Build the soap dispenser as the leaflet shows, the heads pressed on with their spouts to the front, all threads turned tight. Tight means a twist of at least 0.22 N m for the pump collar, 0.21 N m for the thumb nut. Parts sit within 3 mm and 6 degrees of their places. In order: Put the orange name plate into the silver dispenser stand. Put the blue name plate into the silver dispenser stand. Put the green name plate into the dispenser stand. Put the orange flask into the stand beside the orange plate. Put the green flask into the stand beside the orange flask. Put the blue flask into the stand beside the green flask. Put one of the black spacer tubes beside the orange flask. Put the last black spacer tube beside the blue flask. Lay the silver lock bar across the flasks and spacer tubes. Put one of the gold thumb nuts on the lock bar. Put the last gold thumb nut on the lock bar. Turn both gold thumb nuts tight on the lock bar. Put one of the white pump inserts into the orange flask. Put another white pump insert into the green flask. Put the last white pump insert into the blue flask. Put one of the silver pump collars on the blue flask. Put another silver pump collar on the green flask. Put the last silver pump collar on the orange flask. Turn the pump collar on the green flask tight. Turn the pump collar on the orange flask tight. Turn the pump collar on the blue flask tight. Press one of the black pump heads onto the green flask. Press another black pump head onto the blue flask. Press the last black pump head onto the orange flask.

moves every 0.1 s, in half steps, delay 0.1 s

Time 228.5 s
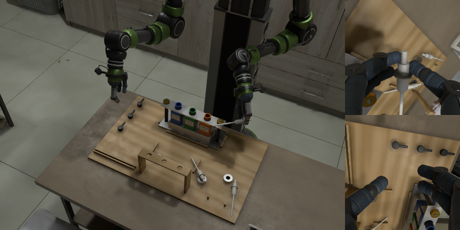C547 R443760527503600509524490597040t500472645i512528647m488528646e497731602 L572767499511586451497451413013t500516646i512490646m488482646e640726587

R426430597506516499500 L501382515449576442500
R427430595504516501500 L492390517448572438500
R429432593504516501500 L475406521445570433500
R434438586504516499500 L458424524444568429500
R448450571504512499500 L436446529440566426500
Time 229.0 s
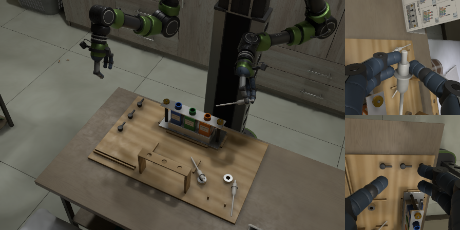C547 R427745547505599511535488593040t500472645i512528647m488528646e490730603 L569744502509556417433442454013t500516646i512491646m488482646e657718585

R463464549504508501500 L417464533438564425500
R480480526502504500500 L402480538434560427500
L393492540433554430500
R499496504 L397512543438546438500
L405530543450540446500
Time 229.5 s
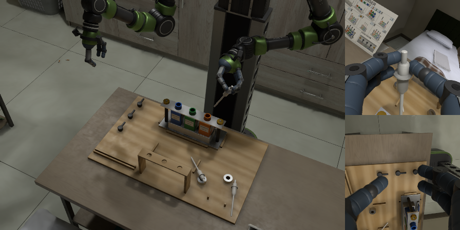C547 R422741553506599512539486591040t500472645i512528647m488528646e487729603 L549738509488511401403480510013t500516646i512491646m488482646e657720575

L428542538467528462500
L451542530484520478500
L473530519494510491500
L490516510
hold
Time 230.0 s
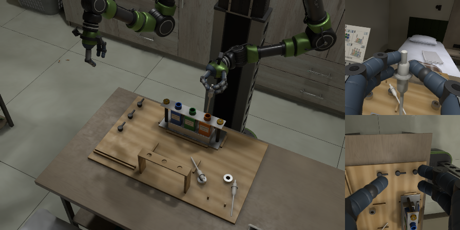C547 R422741553506599512539486591040t500472645i512528647m488528646e487729603 L537746515475500403403500525013t500516646i512490646m488482646e652723571

hold
hold
L504504499
L505510497
L507520495
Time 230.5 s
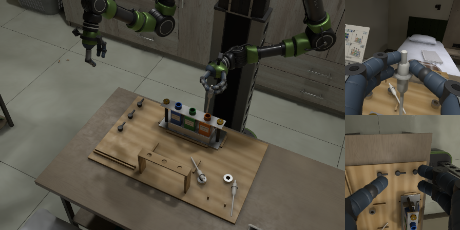C547 R422741553506599512539486591040t500472645i512528647m488528646e487729603 L538746515475500403403500525013t500516646i512490646m488482646e652723572

L505528495500500498500
L503544497
L498560500501500496500
L496574501499500494500
L496582501499500494500
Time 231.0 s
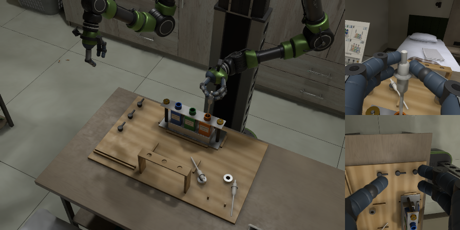C547 R422741553506599512539486591040t500472645i512528647m488528646e487729603 L538756514475500403403502525013t500516646i512490646m488482646e649724572

L496580501499500494500
L498572502501500496500
L500558502
L502546502
L502536502
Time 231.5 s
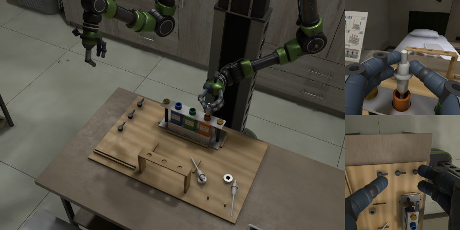C547 R422741553506599512539486591040t500472645i512528647m488528646e487729603 L537772514475501403403505525013t500516646i512490646m488482646e643727571

L502532502
L502532502
L502530500
L502522500
L502514500
